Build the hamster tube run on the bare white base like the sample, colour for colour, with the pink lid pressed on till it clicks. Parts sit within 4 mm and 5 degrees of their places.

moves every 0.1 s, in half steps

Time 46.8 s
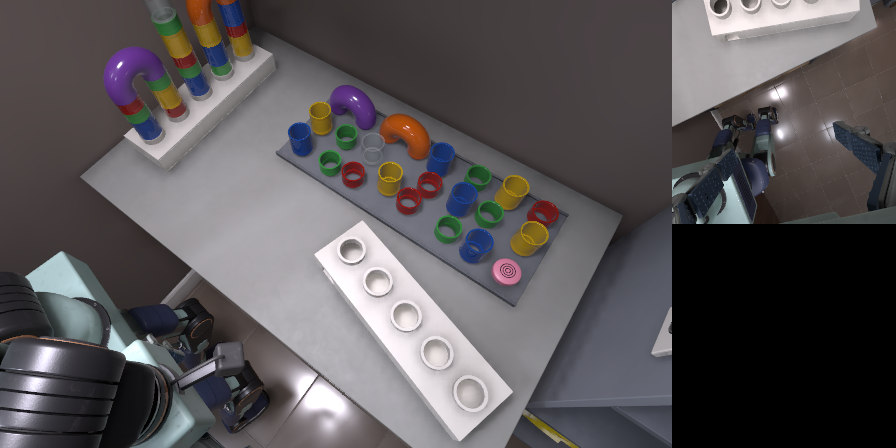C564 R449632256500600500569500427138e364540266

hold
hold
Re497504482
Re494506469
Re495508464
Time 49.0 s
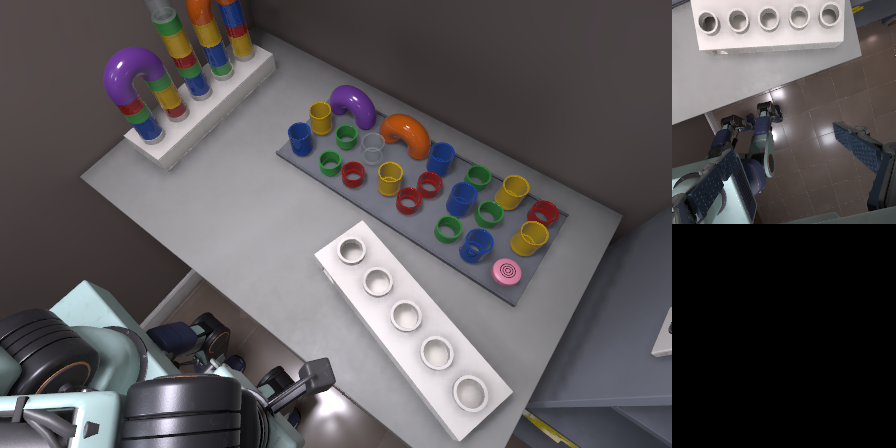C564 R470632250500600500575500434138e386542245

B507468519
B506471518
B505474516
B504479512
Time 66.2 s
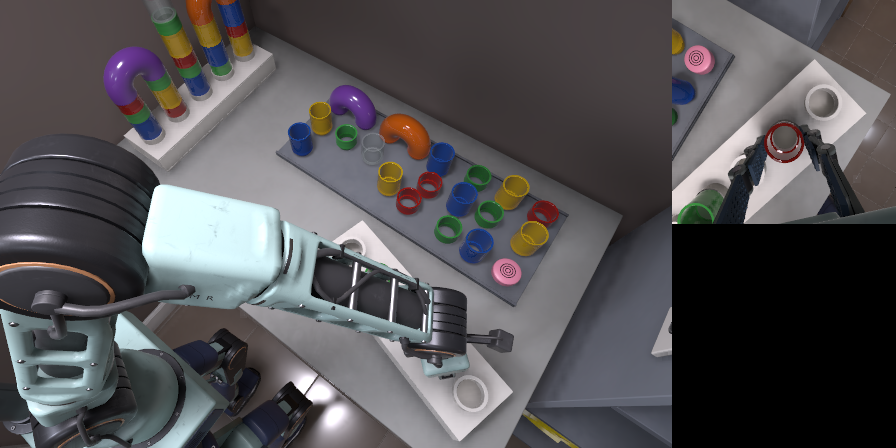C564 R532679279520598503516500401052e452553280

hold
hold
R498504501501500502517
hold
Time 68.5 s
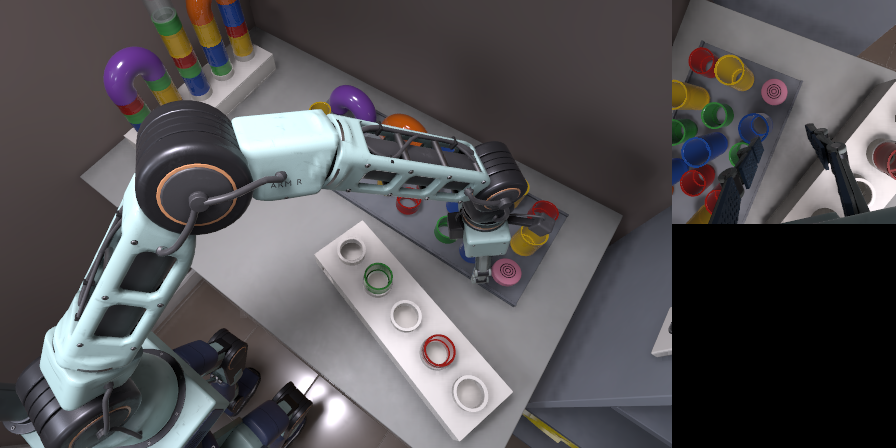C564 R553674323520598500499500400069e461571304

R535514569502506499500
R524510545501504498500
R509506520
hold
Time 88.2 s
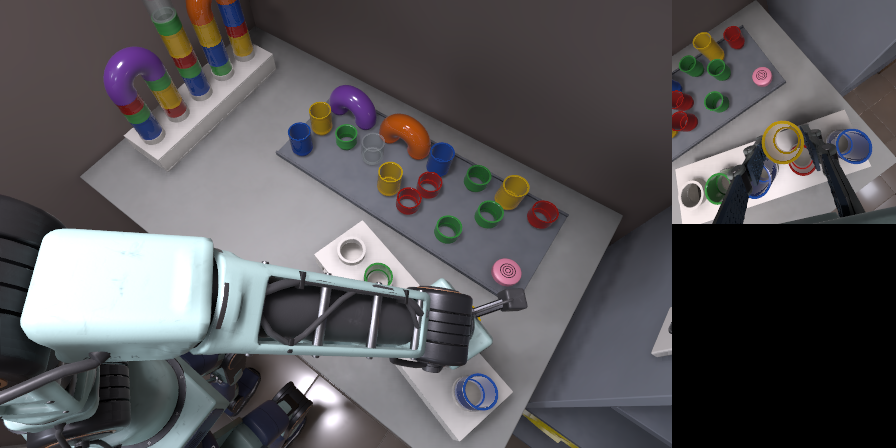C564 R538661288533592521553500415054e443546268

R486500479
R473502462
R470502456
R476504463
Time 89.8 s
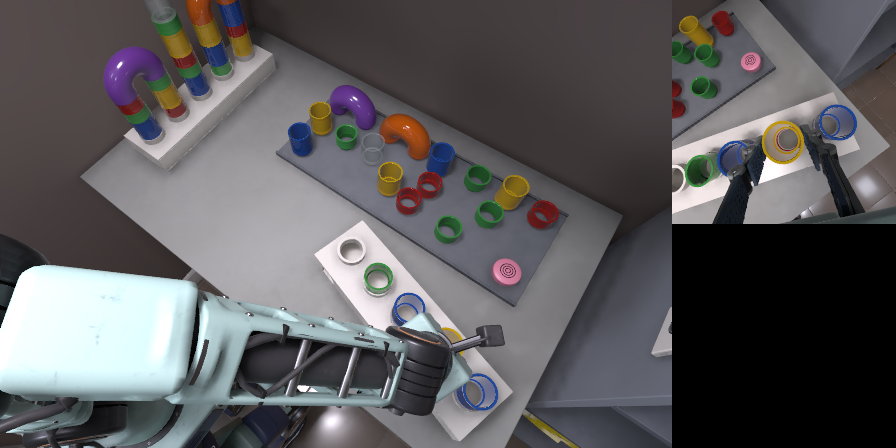C564 R531666279533592521553500415054e441545263

hold
R500502500500500500516
hold
R500502500
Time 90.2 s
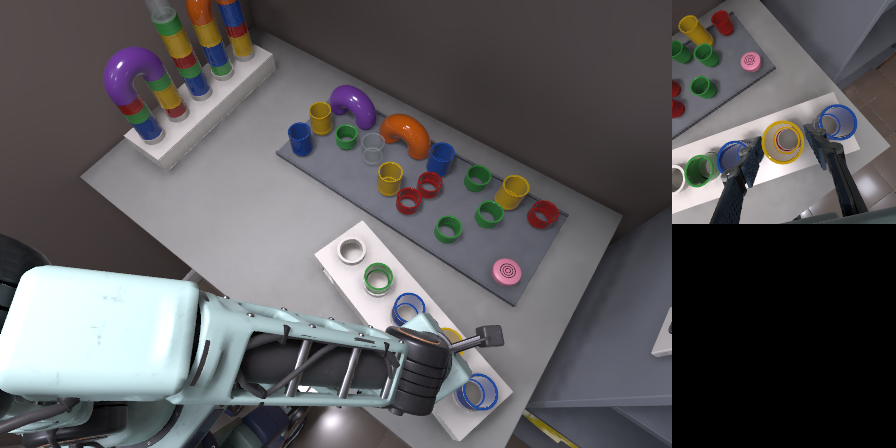C564 R531667279533592521553500415070e441545263

R500502500
hold
hold
R505490505
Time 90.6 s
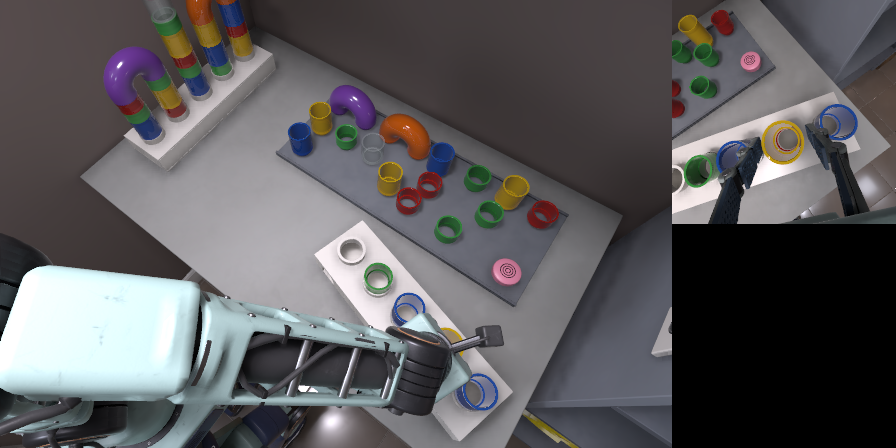C564 R531667279533592521553500415070e442545263

R520466513
R539456529500496500500
R563468550500490500500
R568488571500486500500
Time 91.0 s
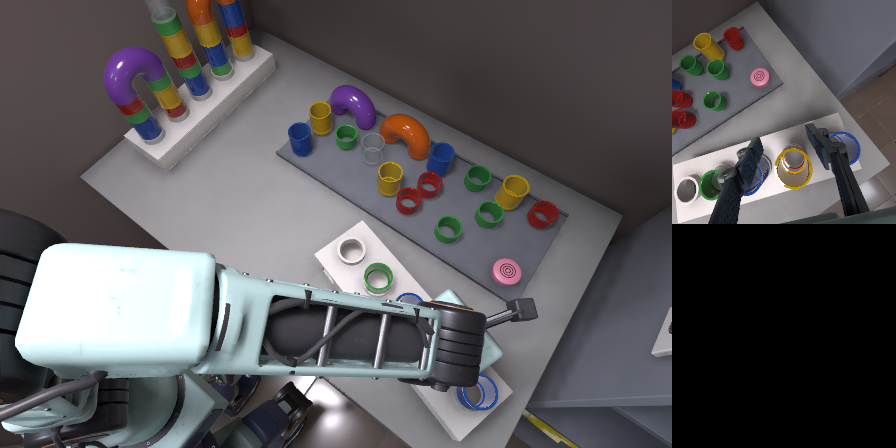C564 R542659287532592522557500418070e444546266

R547502591500486500500
R512508600501488498500
R484510605501486498500
R467512604501484498500
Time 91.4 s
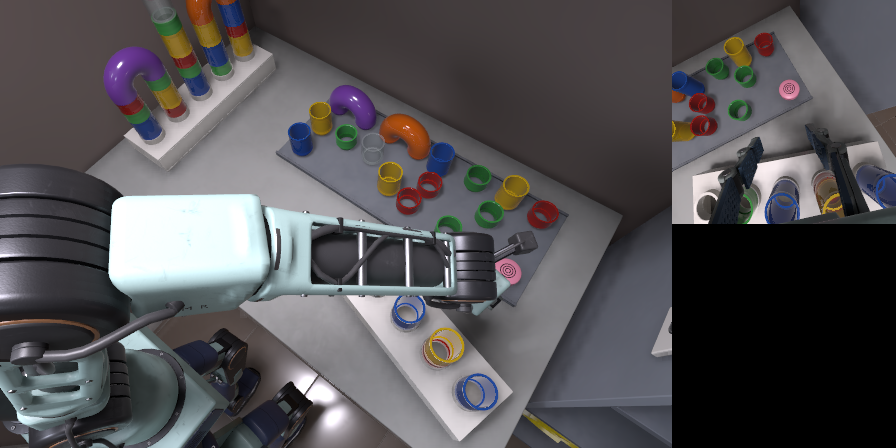C564 R543661308530592526565500424070e450550273

R456512600503482497500
R448512601502482499500
R446510593502484499500
R444512593502486499500
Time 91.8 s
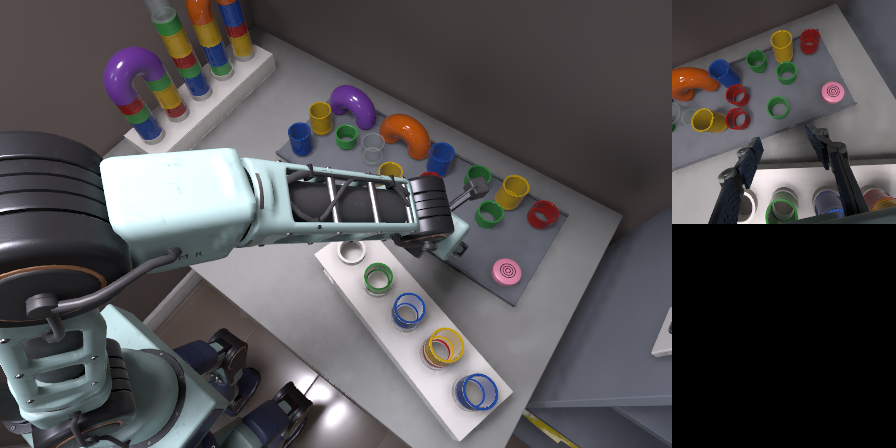C564 R533664327527591530573500432070e448550279

R441512592502486499500
R440512594502486499500
R442512594502488499500
R442512594500488500500
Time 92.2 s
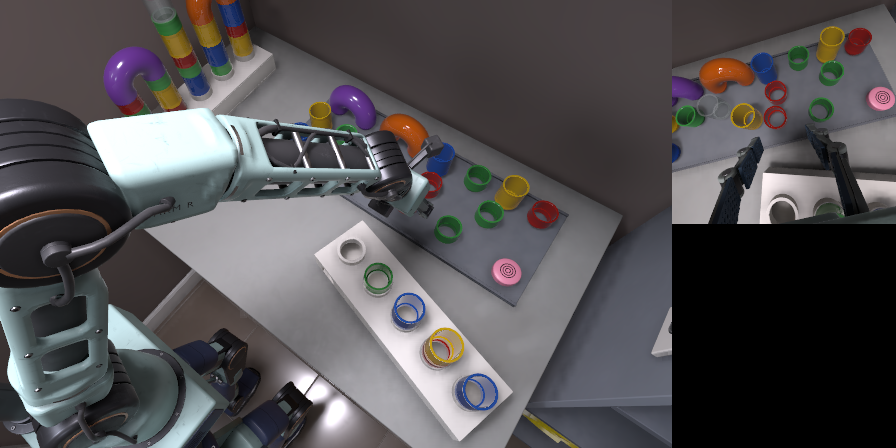C564 R519667350524591533580500440070e445551285

R444512593500486500500
R444512593502486499500
R442512594502486499500
R441512592502486499500
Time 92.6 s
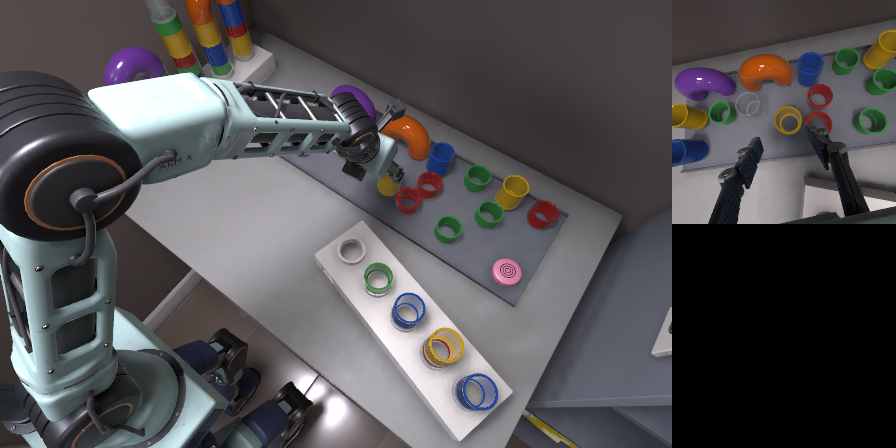C564 R507669371521591536586500449070e442553294

R442512594502488499500
R441512592502488499500
R441512592502486499500
R442512594502486499500
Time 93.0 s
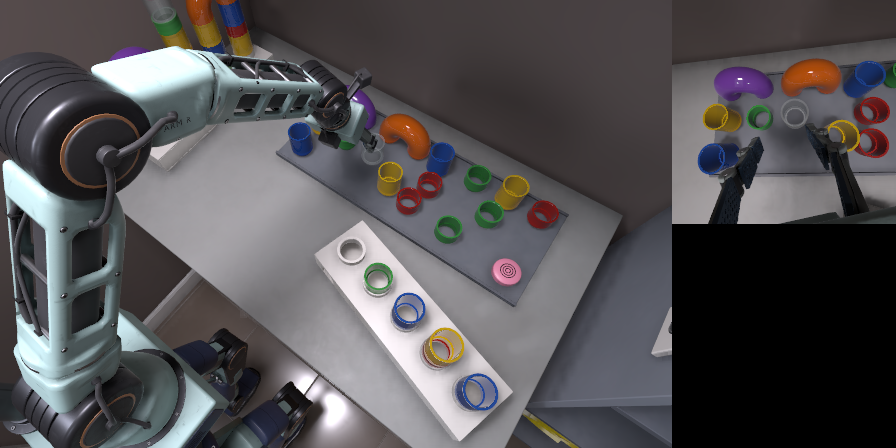C564 R494672391518591538591500458070e440558305

R443512591502488499500
R443512591502488499500
R443512591502486499500
R445512589502486499500
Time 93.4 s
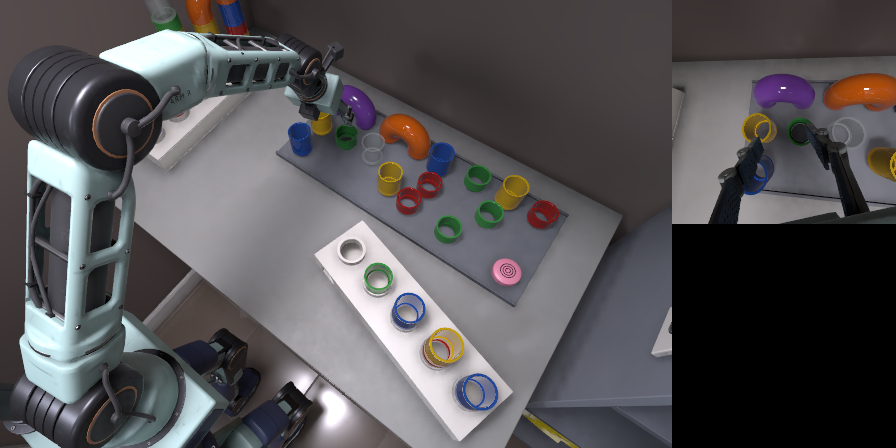C564 R482675411514590540594500467070e436565316

R452510577502490499500
R465506555502492499500
R484502527
hold
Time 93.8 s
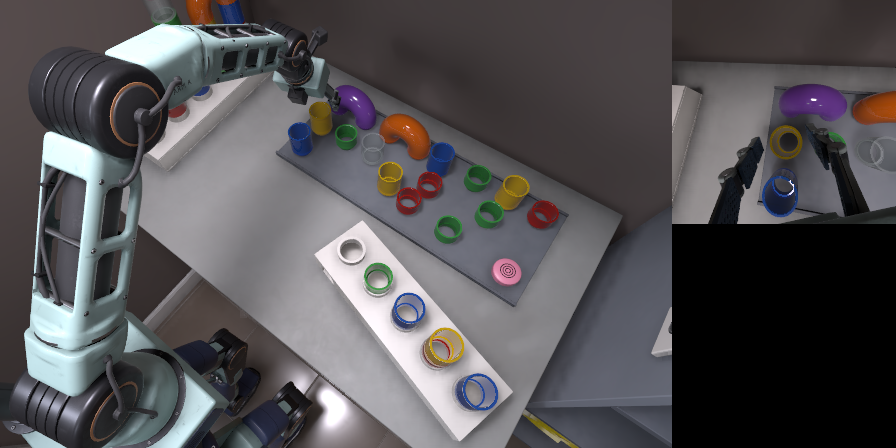C564 R475676421513590541596500471070e434570323

hold
hold
R498524501
R496546501
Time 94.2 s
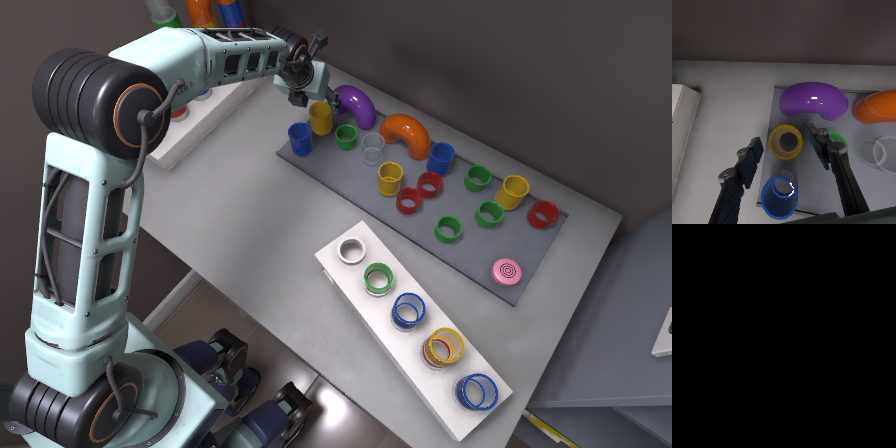C564 R475679421512590542596500471070e435571323

R498554501
R500544500500500500477
R499528498
R500512500
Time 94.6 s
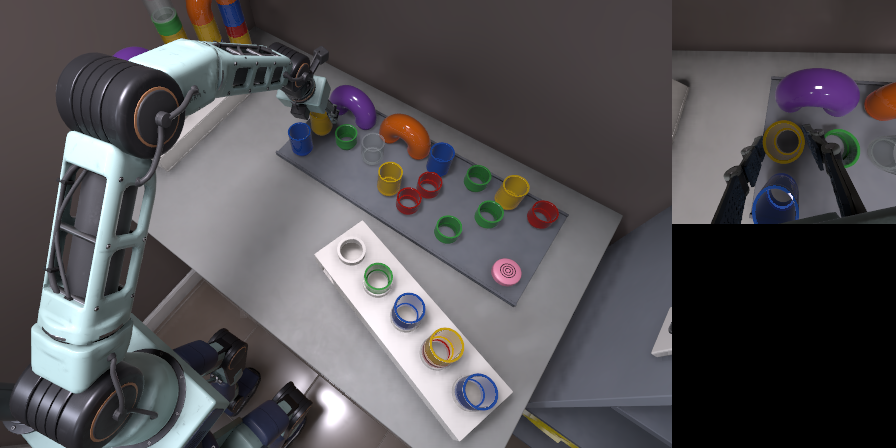C564 R475687421512590542596500471054e436575326

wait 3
R500502500500500500493
R500502500500500500504
hold
hold
R500468500
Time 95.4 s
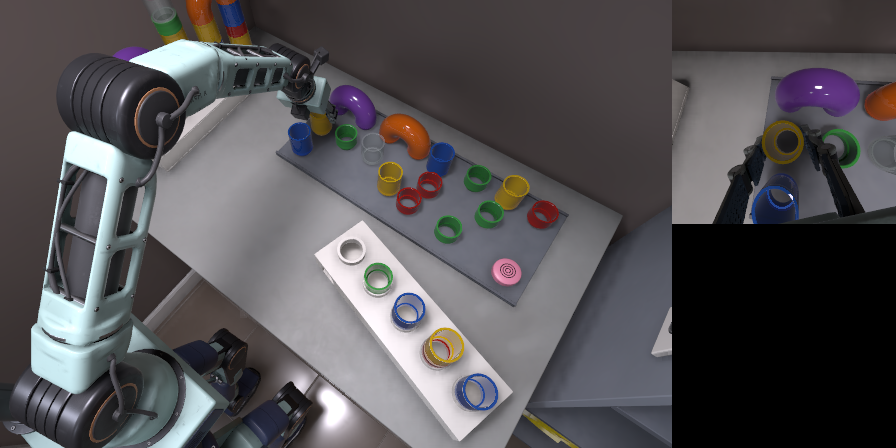C564 R475687421512590542596500471053e436575326

R499432498
R502402491e475456469
R506404476e480452462
R510428446500498500500
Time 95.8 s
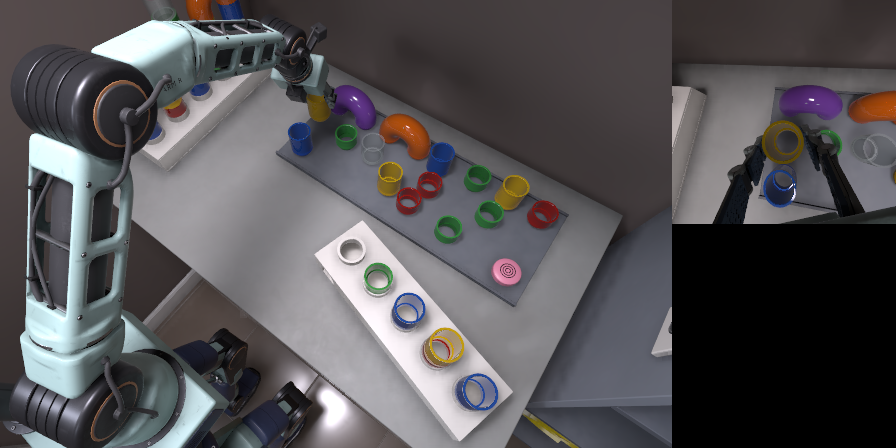C564 R475670419512590542596500471053e432566319

R518454412500496500500
R522478395500494500500
R523494392498492501500
R521504393498492501500
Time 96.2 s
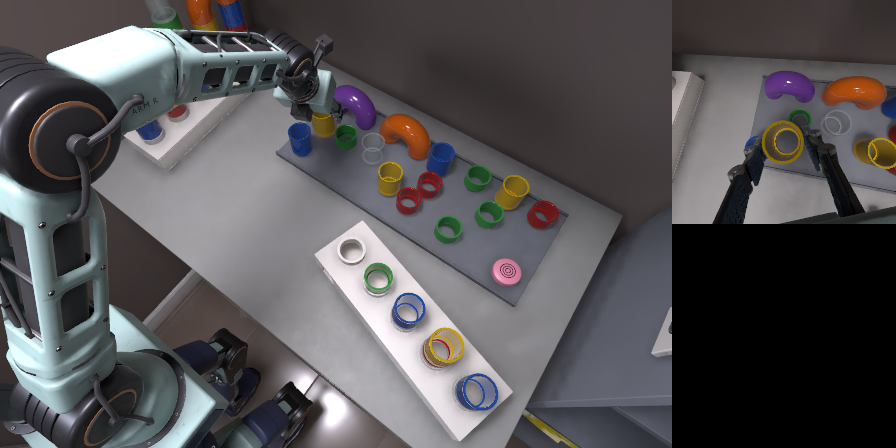C564 R480663397511590543597500475053e434555303

R521508393498494501500
R523510391499494502500
R523512391499494502500
R521512391498494501500
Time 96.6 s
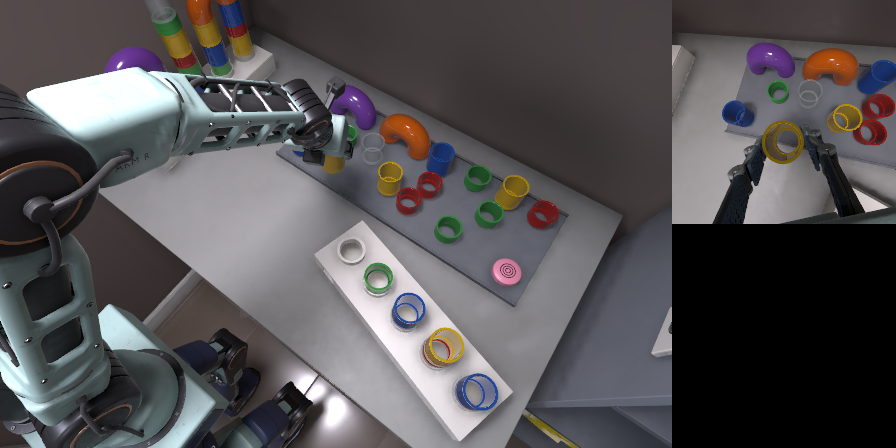C564 R484665377509590543598500479053e437549288

R521510391498494501500
R521510391498494501500
R520510395498494501500
R519508408498494501500
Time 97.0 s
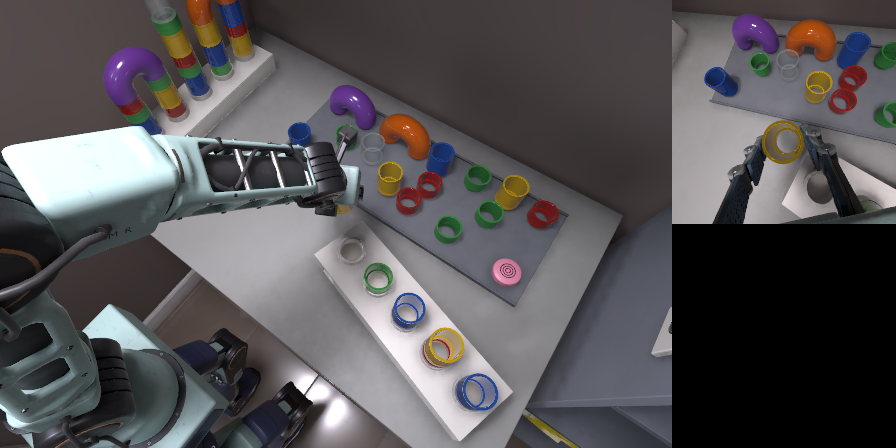C564 R489668351507590543599500484053e438545275

R514506426
R508504461
R503504487500498500500
hold
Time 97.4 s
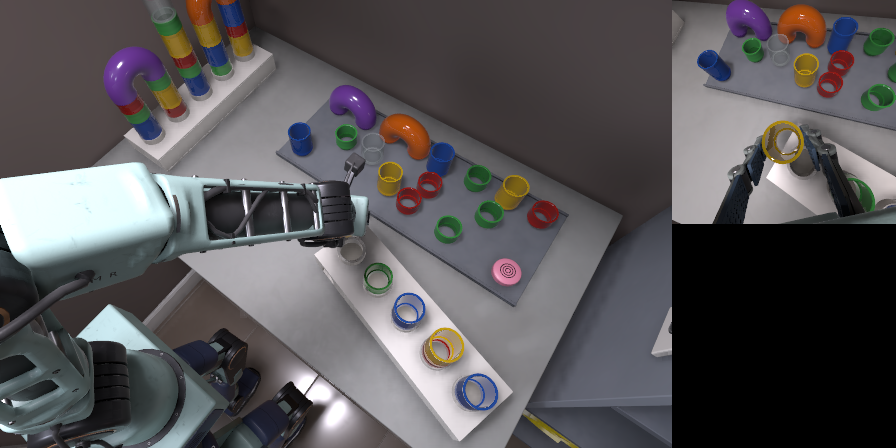C564 R491669340506590543599500486053e438545271

hold
R506498476
R512500451
R512500445
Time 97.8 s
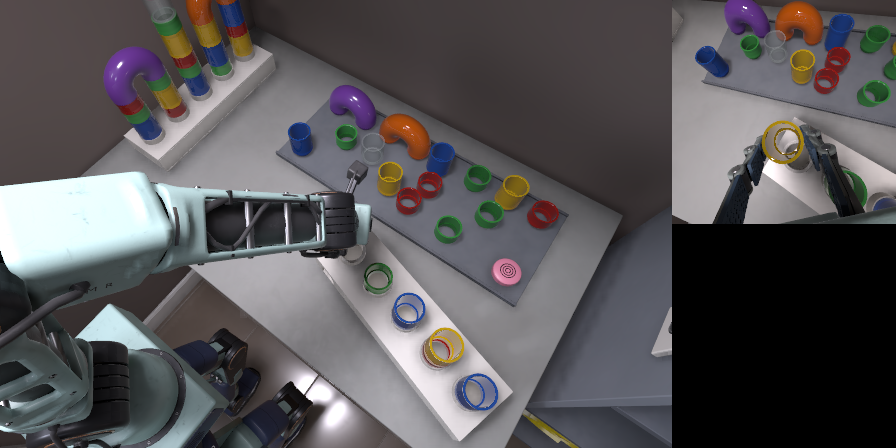C564 R492669335506590544599500487053e437544269

R509502456
R505506474
R502510491498500501500
R500514500
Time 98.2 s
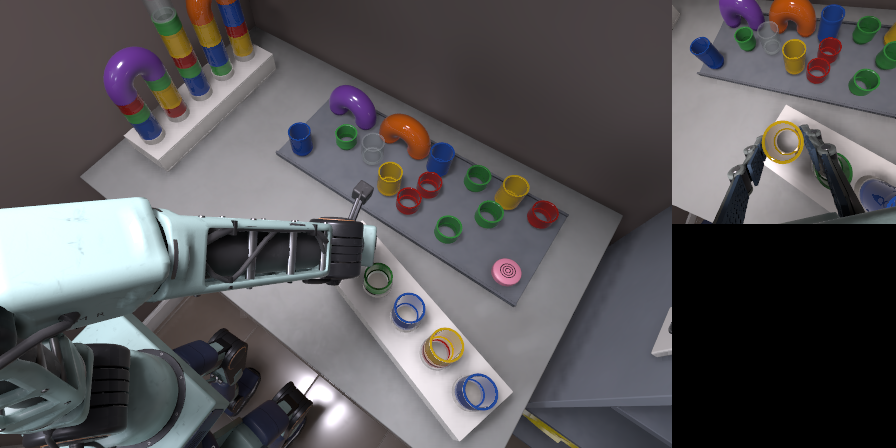C564 R494669329506590544599500486053e437544267

R499516502
R498518501
R499516498
R499510498
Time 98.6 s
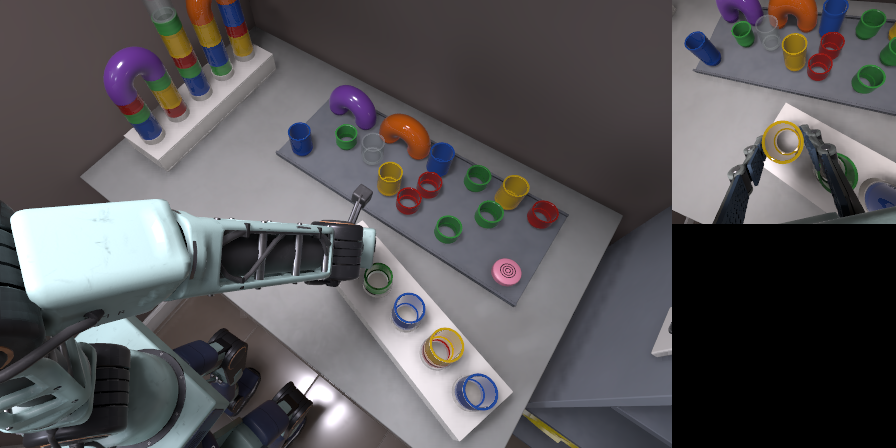C564 R493673329506590543599500486053e440545267

hold
hold
R500502500500500500516
hold
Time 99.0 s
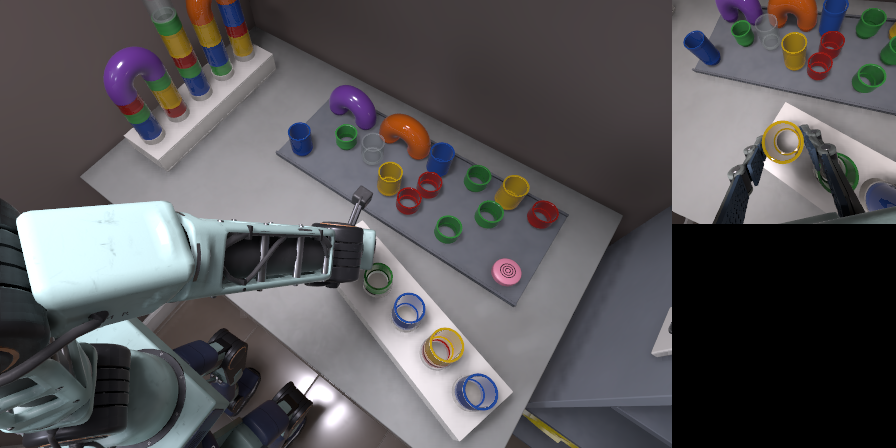C564 R493674329506590543599500486054e441545267

hold
hold
hold
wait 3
R501482496
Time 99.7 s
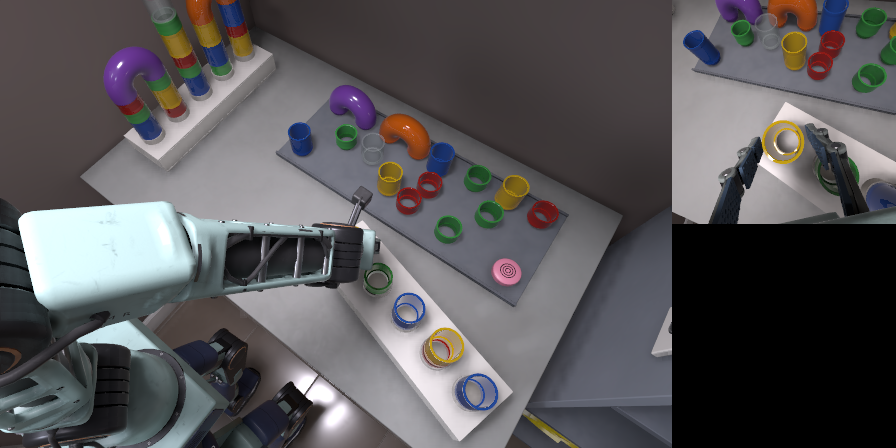C564 R493674329506590543599500486069e441545267

R498450486
R490430494
R480428518498502501500
R471452553494508502500
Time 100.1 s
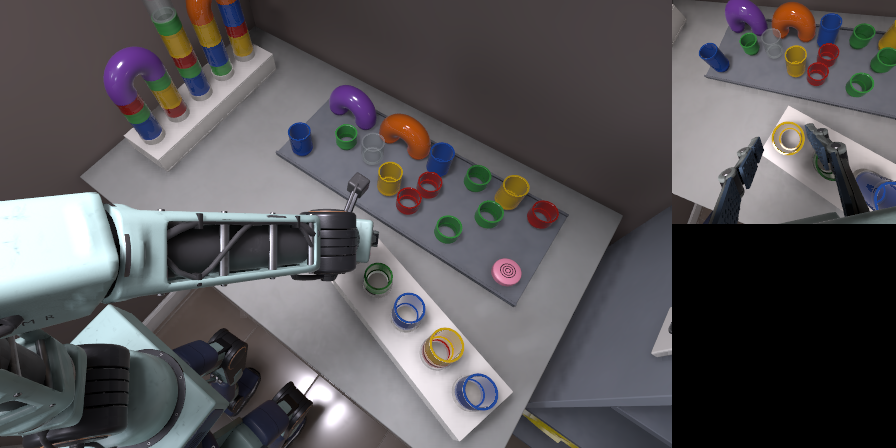C564 R491661329506590543599500486069e429541266

R464488584491516504500
R464514598489518505500
R463524605491518504500
R463526603492516502500
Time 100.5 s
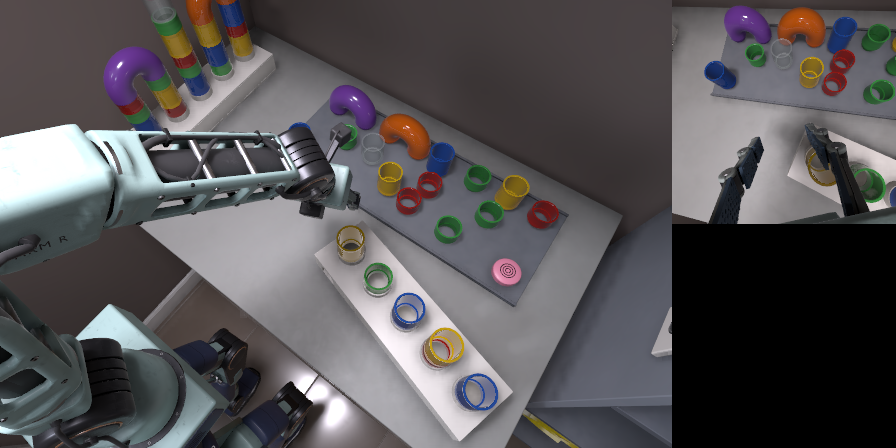C564 R484662349508593535597501474069e430543274

R461526601492516502500
R462526601493516504500
R463528603495516503500
R464528600494516502500
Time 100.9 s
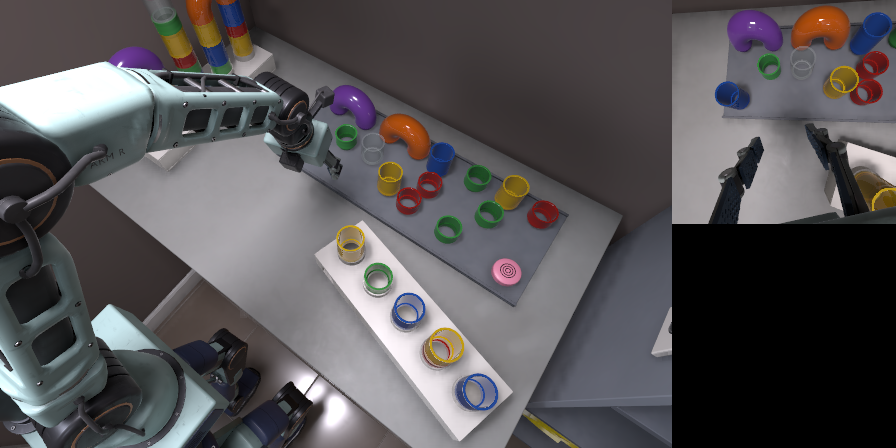C564 R475668371510596528593501463069e434549291

R462526601492516502500
R462526601492514502500
R464528598494514502500
R466524592494514502500
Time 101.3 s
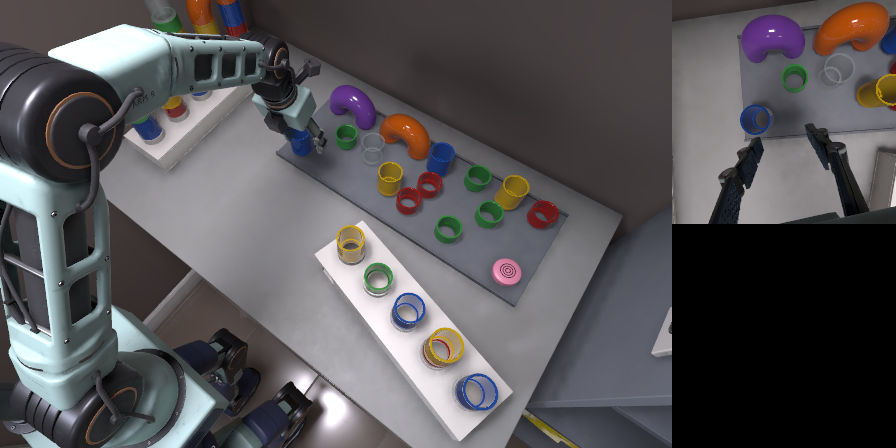C564 R467674393511597520588500453069e433559310

R469520580495512503500
R481514555499508502500
R492506525500504500500
hold
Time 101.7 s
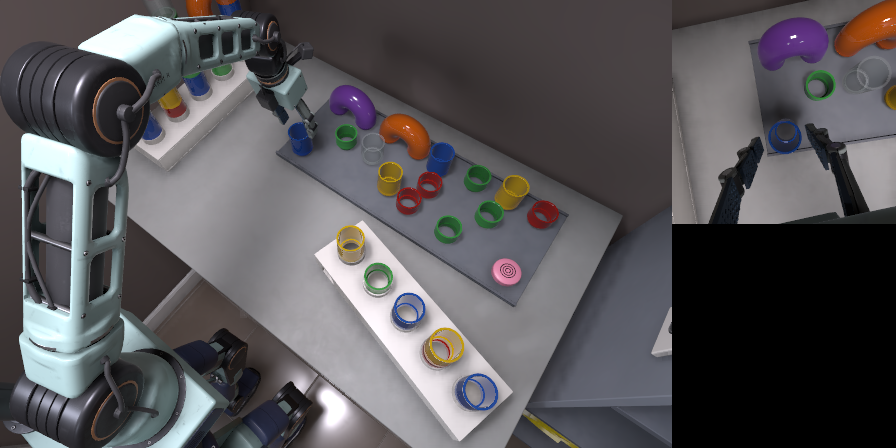C564 R463677406511598516585500447069e431567321

hold
hold
hold
R499522498
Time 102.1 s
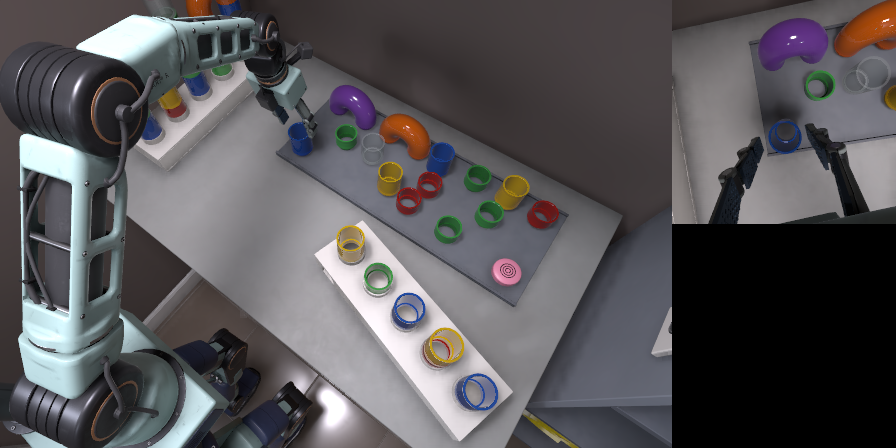C564 R463677406511598516585500447069e431567320

R499542498
R499550498
R500540500500500500478
R500524500
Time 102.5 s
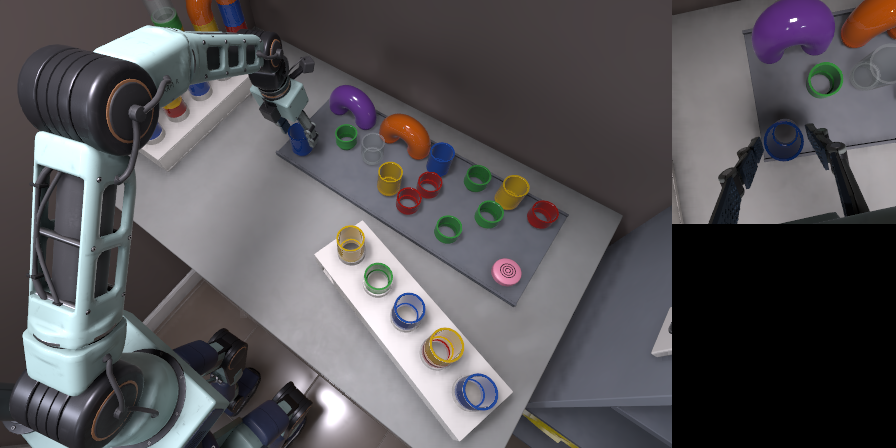C564 R463686405511598516585500447069e432570323

R500510500
hold
hold
hold
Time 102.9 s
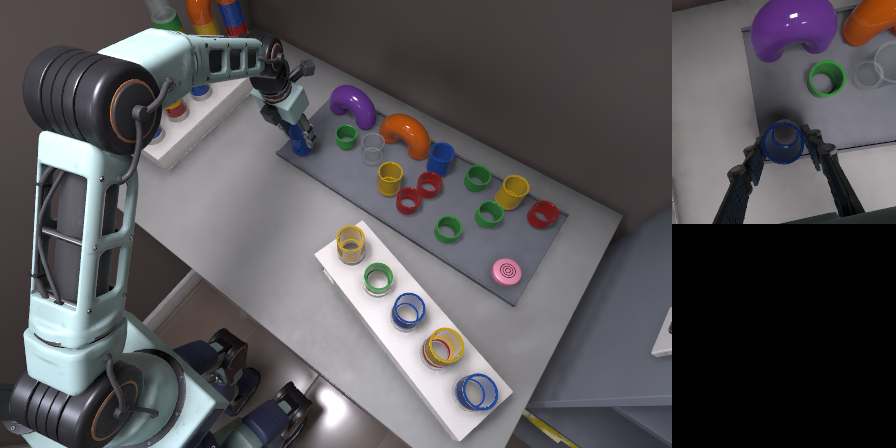C564 R463687405511598516585500447054e432571324

R500500500500500500492
hold
hold
R512474489
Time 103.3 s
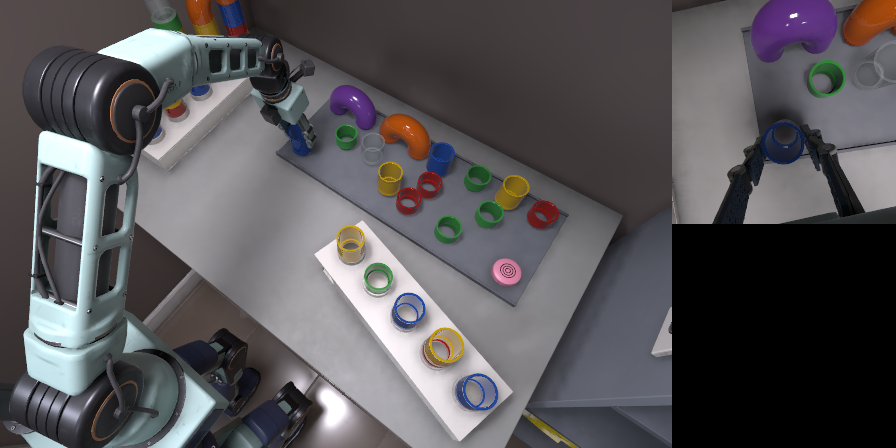C564 R463687405511598516585500447053e432571324

R524450473
R545446451500508500500
R560460437500516500500
R570472428500518500500
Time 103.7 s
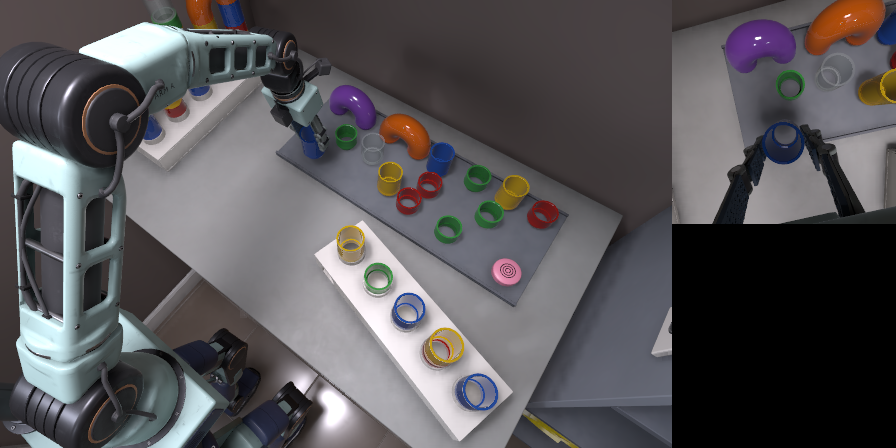C564 R474676394512598516581500441053e434563315

R573476423500518500500
R573478423498518501500
R573480425498516501500
R575480422498516501500
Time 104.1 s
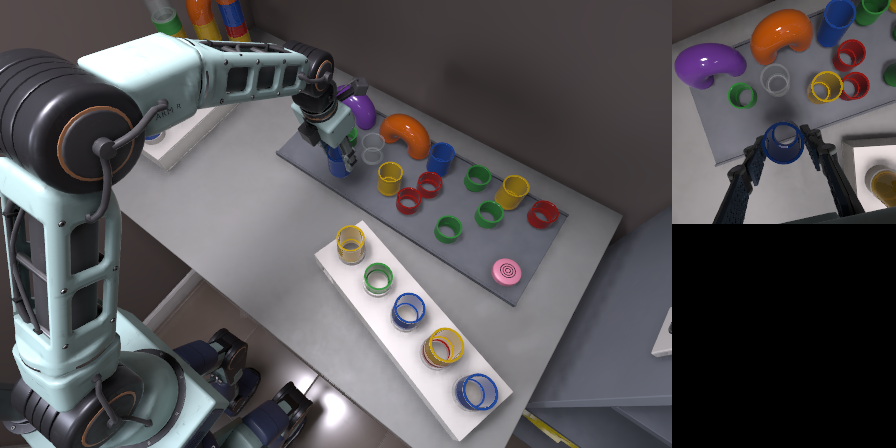C564 R490672377514598515572500431053e438558306

R573480423500516500500
R568478422500518500500
R568478420500520500500
R565480417498522501500
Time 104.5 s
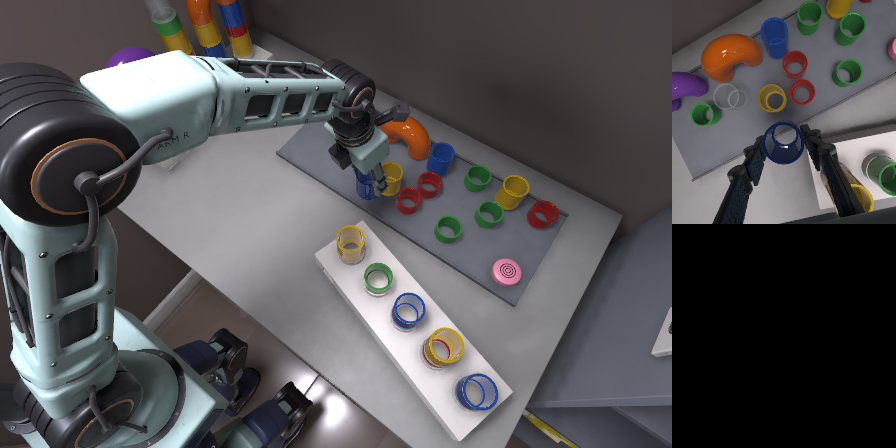C564 R505667359515598513562501421053e441554298

R561478416498524501500
R553478410499522498500
R541480404499518498500
R521482399
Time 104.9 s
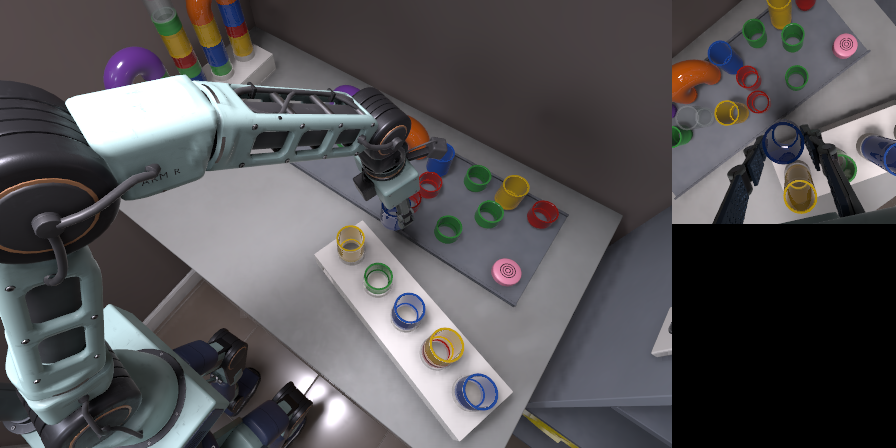C564 R515663339518598510550500413053e441551289

R497484403498504501500
R473490420
R460494444498502501500
R473500474
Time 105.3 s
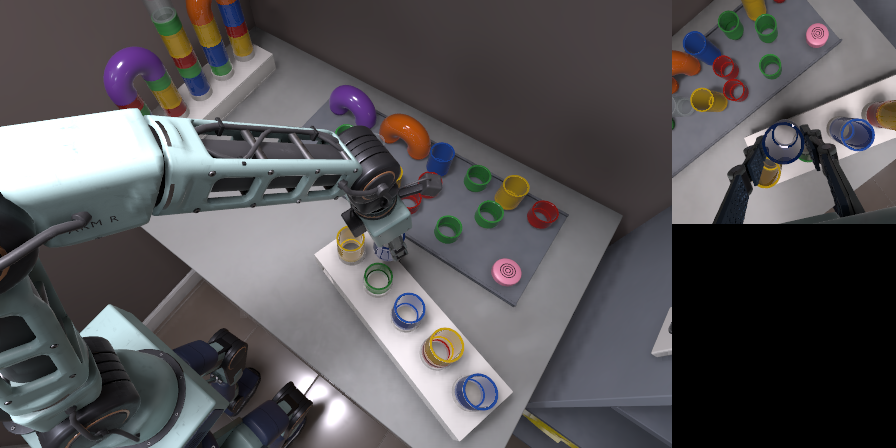C564 R510661325518598510548500413053e435545280

R490500492
hold
hold
R493500475
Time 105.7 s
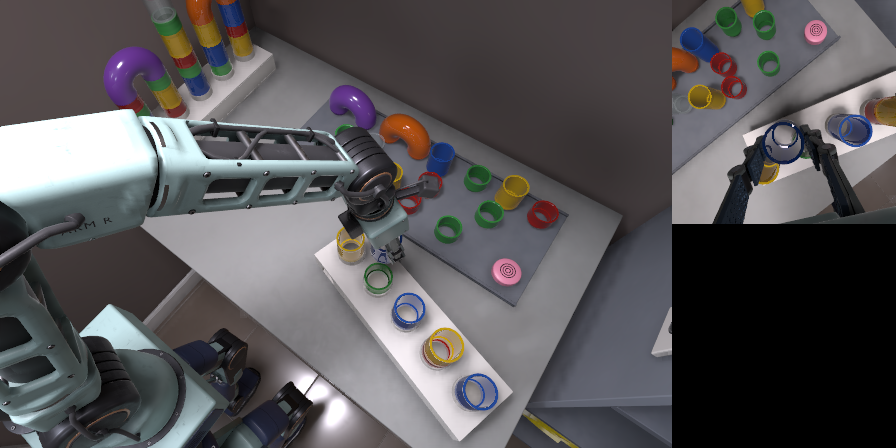C564 R509661323517598509548500413053e434545279

R487502452
R484502446
R486504456
R493508475
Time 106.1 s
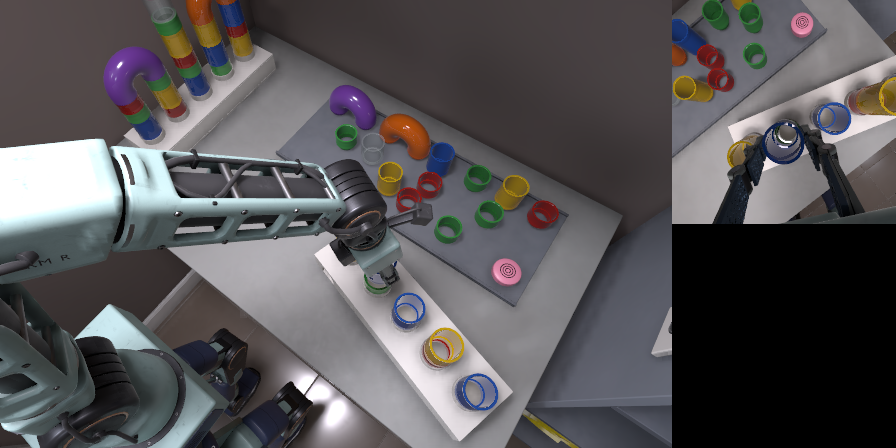C564 R506662313518598510548500412053e430543274

R497512490
R500514500
R501516502
R500516500
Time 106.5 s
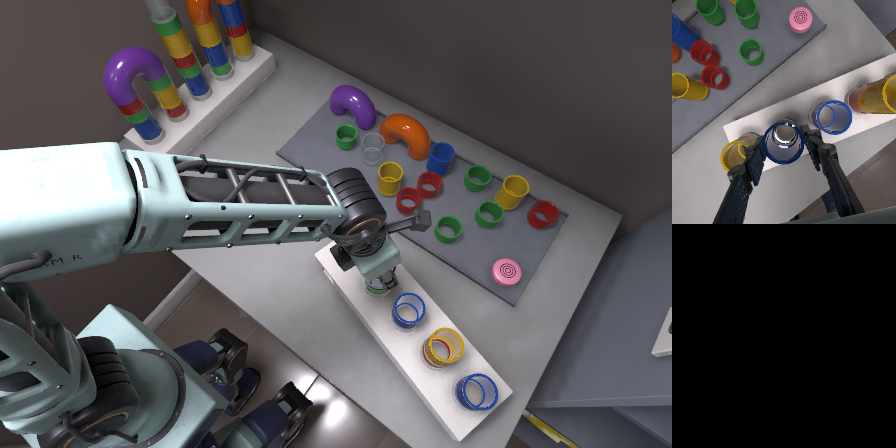C564 R506665313518598509548500412053e431543275

R498516501
R498510501
hold
hold
R500500500
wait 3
R500502500500500500516
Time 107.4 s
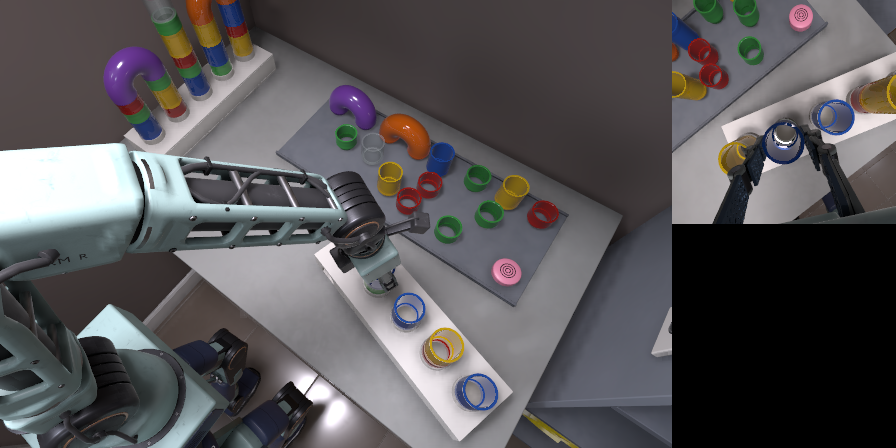C564 R506666313518598509548500412053e432543275

R500504500
hold
R498502501
hold
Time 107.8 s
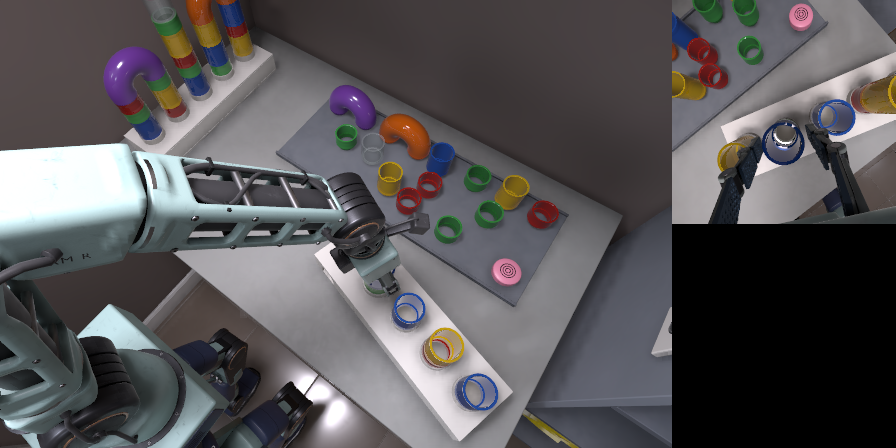C564 R506667313518598509548500412070e432544275

R500500500
hold
hold
R500488500
R502460501
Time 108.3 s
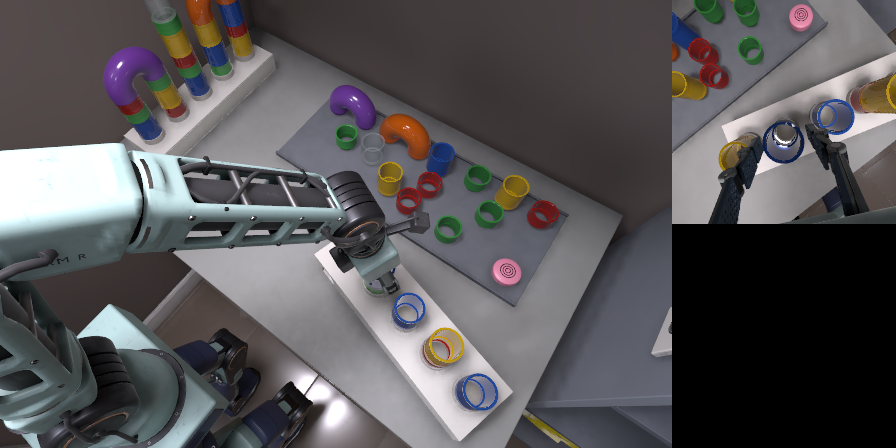C564 R506665313517598509548500412070e432543275

R516442512
R544450534501498502500
R569472556499496502500
R576498569499496502500
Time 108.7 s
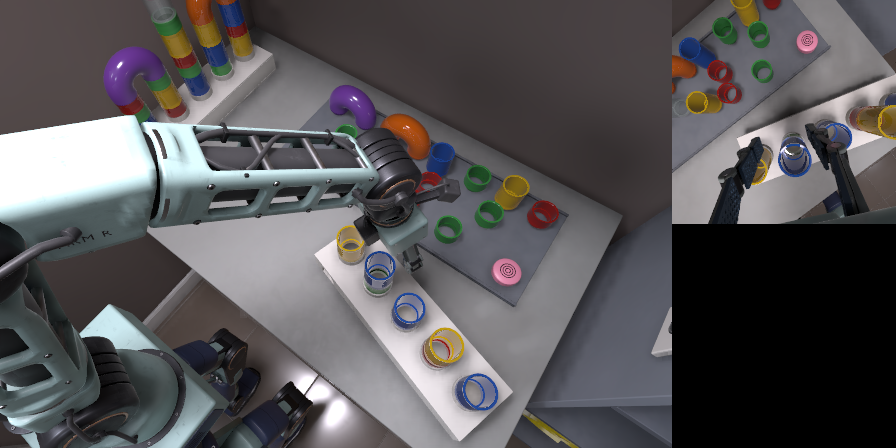C564 R516656321516598509550500413070e435545277

R570512577500496500500
R556522580500496500500
R548530589500496500500
R542538590500494500500
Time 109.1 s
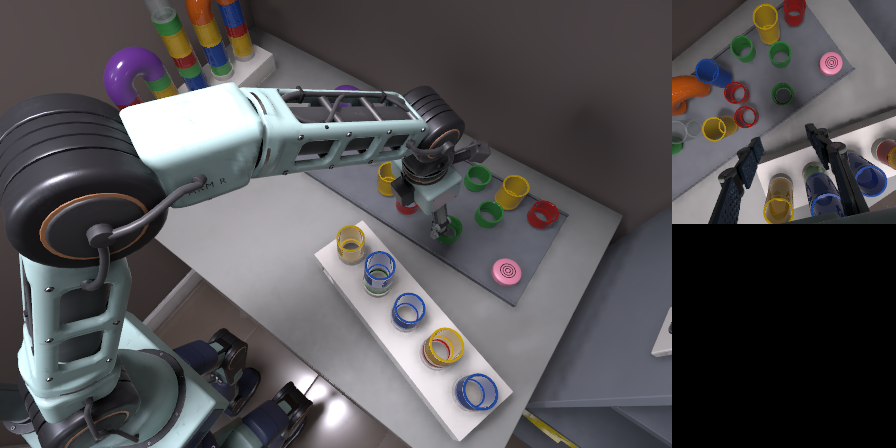C564 R528661339514599509553500415070e449554290

R537540592500494500500
R530540591500496500500
R529542594500496500500
R526544592500494500500
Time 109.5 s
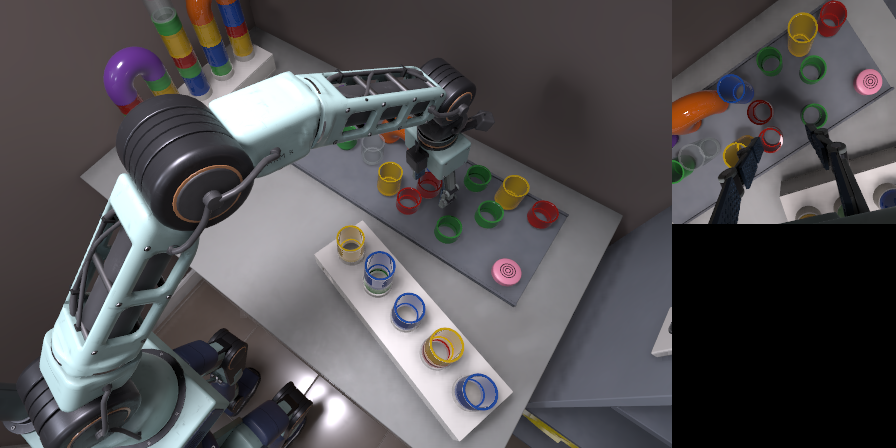C564 R535670359513599508556499417070e459569303

R522542585
R519534572502496499500
R514524552
R507512525
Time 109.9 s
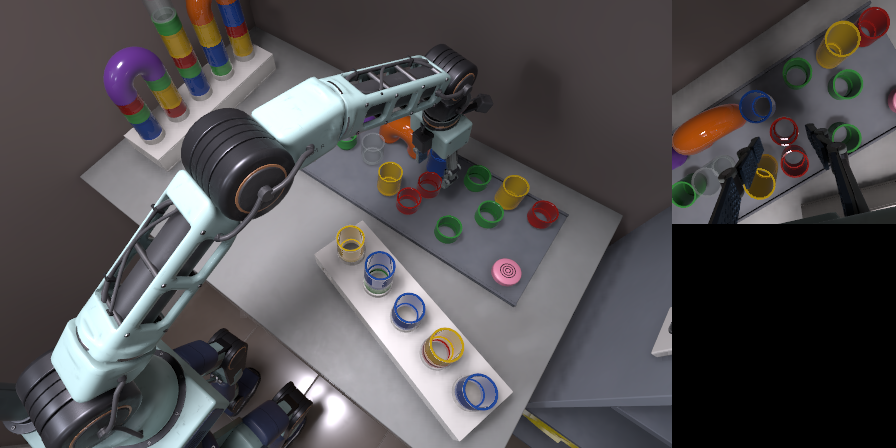C564 R539677373512599508558500418070e465584313

hold
hold
hold
R500522500
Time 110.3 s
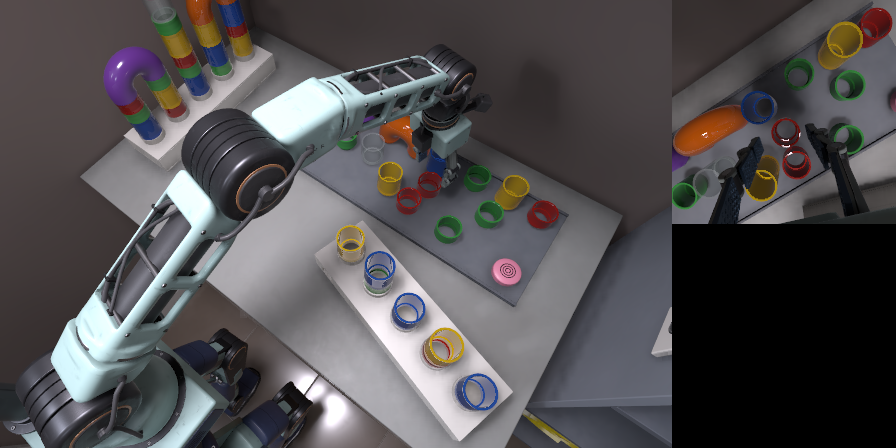C564 R539677373513599509558500418070e465584313

R499542498
R499552496
R499550498
R500546500
